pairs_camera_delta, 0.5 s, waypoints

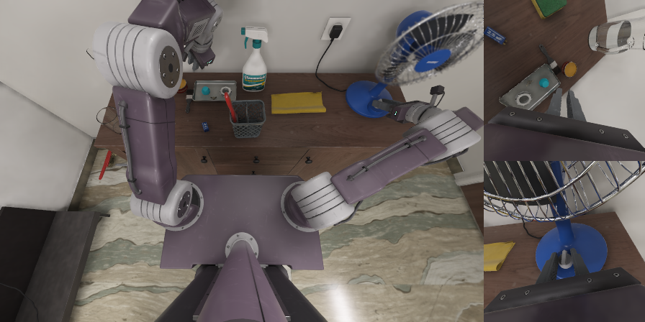R 592 -250 740, -17 -52 84, 98 -19 8, 30. L -181 -363 644, -36 -7 93, -57 -77 -28, 14. Camera 656, 0 -36 -93

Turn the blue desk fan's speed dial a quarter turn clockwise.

R: position x=+1 y=-1 z=+0 rotation rx=+0.2 ry=+6.6 rz=+16.9 grip=-10 | L: position x=+0 y=+0 z=+0
